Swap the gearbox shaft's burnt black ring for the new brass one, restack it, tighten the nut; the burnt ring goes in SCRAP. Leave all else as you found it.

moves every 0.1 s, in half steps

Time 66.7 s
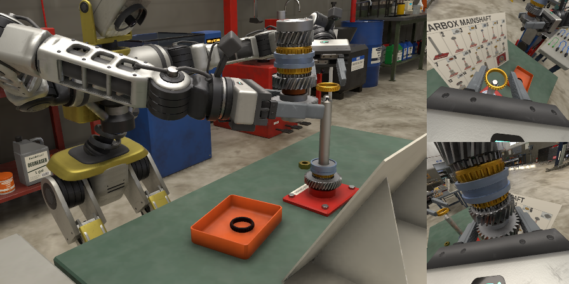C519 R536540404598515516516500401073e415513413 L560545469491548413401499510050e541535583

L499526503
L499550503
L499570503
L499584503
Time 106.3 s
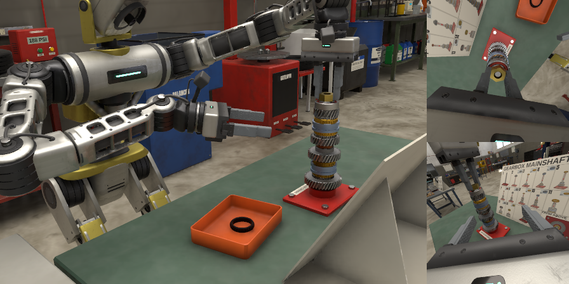C519 R525562452599515501501500400100e413563409 L560554471500600501421500561029e539519537

L499500498498606501500
L499500498498606501500
L499500498498606501500
L499500498498606501500
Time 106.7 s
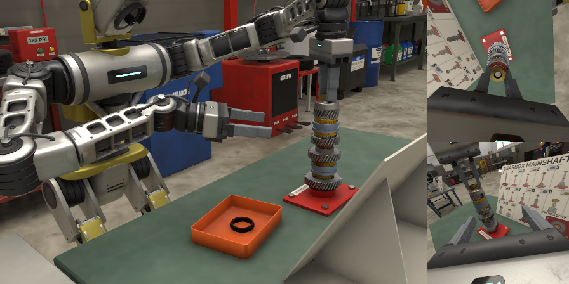C519 R525562452599515501501500400100e413563409 L561554471500600500490500599029e539520537

L499500498498606501500
L499500498498604501500
L499500498498604501500
L499500498498606501500
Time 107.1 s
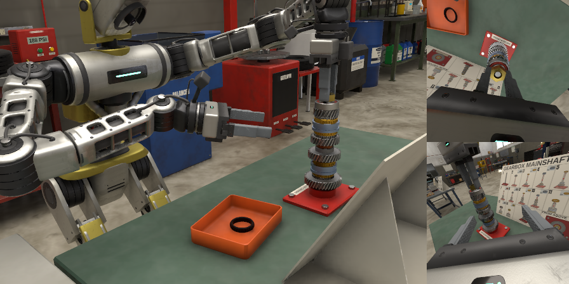C519 R525562452599515501501500400100e413563409 L560554471500600500564500576029e540521536

L500500500499582503500
L500500500499540503500
hold
hold
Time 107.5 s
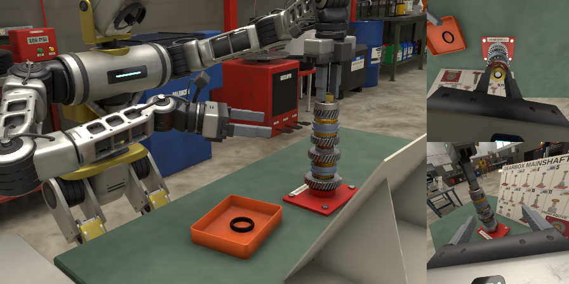C519 R525562452599515501501500400100e413563409 L560554471500600500583500556029e540522536

L500500500498500501514
hold
hold
L500500500501498502500
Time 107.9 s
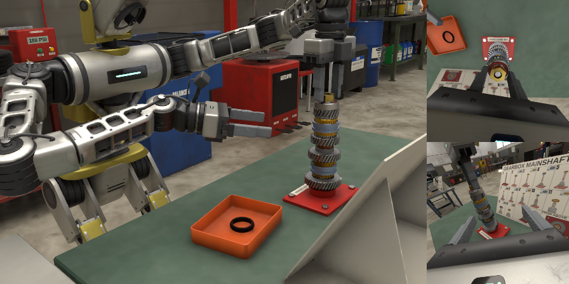C519 R525562452599515501501500400100e413563409 L561554471500600500583500556043e540522536

L500500500501492502500
L500500500500456500500
L500500500500416500500e498494505
L500500500500398500500
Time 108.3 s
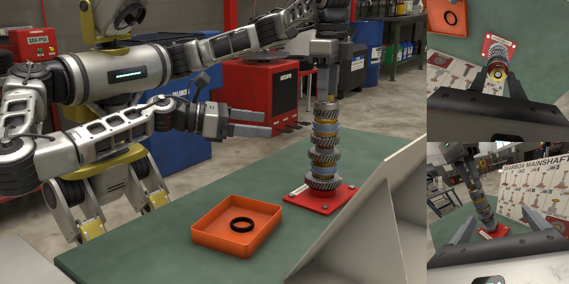C519 R525562452599515501501500400100e413563409 L560554471500600500552500586043e540521536

L500500500500394500500
L500500500501394502500
L500500500501394502500
L500500500500396500500
